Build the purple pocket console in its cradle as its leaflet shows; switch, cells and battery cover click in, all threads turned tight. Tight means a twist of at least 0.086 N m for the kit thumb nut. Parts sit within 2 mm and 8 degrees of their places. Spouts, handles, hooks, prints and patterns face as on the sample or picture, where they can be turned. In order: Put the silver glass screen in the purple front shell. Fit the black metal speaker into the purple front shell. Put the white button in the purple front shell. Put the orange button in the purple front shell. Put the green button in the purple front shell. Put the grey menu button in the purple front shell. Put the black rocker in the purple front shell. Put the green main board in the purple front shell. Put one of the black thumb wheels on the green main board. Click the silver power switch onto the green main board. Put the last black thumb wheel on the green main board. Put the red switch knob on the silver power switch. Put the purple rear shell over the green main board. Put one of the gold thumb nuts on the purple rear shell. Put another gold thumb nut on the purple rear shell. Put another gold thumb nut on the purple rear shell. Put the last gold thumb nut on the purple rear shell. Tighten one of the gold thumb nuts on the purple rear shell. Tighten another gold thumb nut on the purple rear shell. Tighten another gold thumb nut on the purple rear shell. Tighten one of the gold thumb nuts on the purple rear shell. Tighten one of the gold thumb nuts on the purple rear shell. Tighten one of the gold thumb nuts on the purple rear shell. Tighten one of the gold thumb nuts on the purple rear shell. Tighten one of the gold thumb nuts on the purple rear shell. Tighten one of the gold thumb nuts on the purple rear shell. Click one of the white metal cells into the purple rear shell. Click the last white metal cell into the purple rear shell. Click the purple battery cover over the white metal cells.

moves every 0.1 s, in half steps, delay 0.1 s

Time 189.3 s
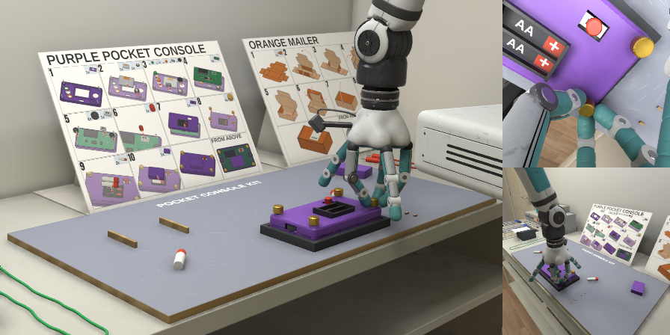C514 R552590562500600500593500536012t500486646i602467638m509512646r492511647l398467638e585437529

R502496499501602502500
R502498499500602500500
R503498501500594500500
R503498501500556500500
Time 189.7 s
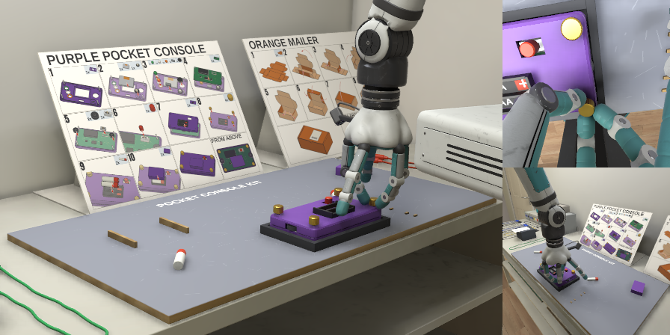C514 R552590562500600500592500461012t500486646i602467638m509512646r492511647l398467638e585437529

hold
hold
hold
Rt500502499m499499499r500498499
R503498498500496500500t500499500m500501500r500501500
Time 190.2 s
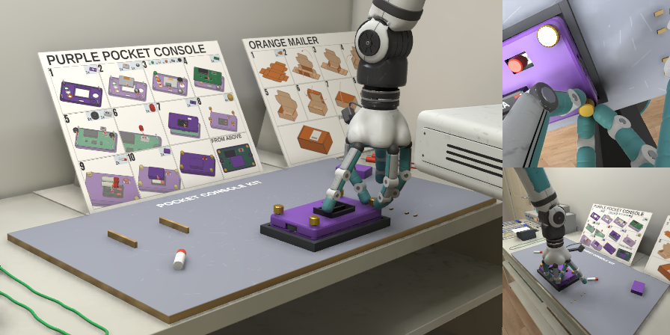C514 R552590562500600500585500447012t500486646i602467638m509512646r492511647l398467638e585437529

R503498498500490500500
R502496499500478500500t500499500m501501500r499501500
R502498499500446500500t500499500m501501500r499501500
R502498499501414502500t500498500m502502500r498502500
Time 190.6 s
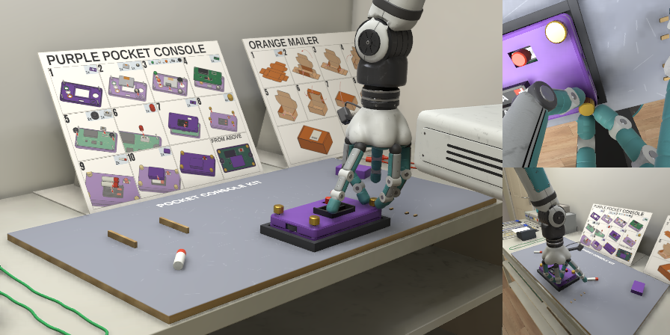C514 R552590562500600500589500454015t500484647i602467638m509513647r492512647l398467638e585437529

R503498501501400502500t500497500i503499498m502502500r497504500l497499498
R503498501500398500500i507498495m501502500r498503500l493498495
R503498498500398500500i508497493l492497493
R503498498500398500500i507498494l493498494
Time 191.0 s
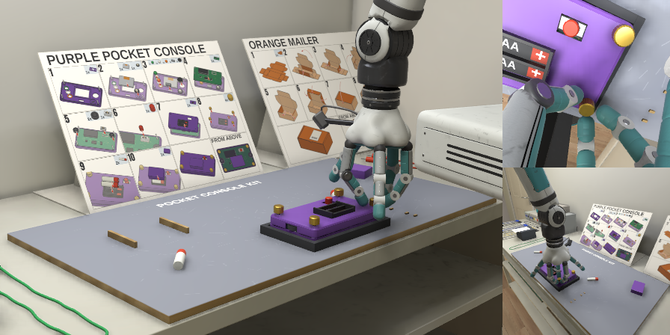C514 R552590562500600500595500531021t500481647i607465635m511515646r489515647l394466635e585437529

R502498499500398500500
R503500501500398500500
R503500501500396500500i504499496l496499496
R502498499500396500500l496498496
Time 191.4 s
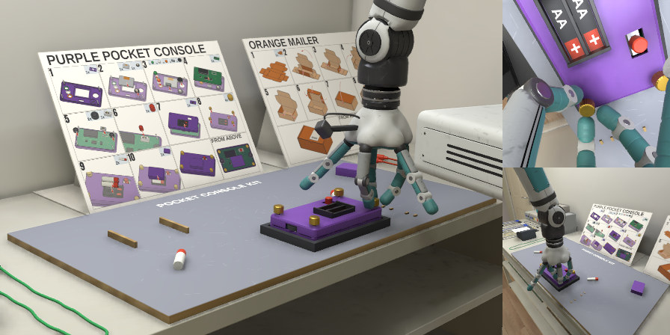C514 R552590562500600500547500588022t500481647i609465632m511515647r489515647l390465632e585437529

R502498499500398500500
R502498499500398500500i502499498
R503498501500398500500l499500498
R503498501500398500500
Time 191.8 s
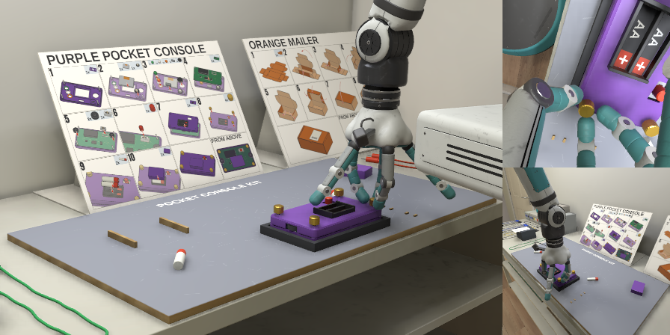C514 R552590562500600500471500596022t500481647i609465633m511515647r489515647l387463629e585437529

R502498499500398500500i504499496l499500499
R502498499500398500500l498499498
R502498499500396500500l498499498
R504500500500396500500i502499498l497499497
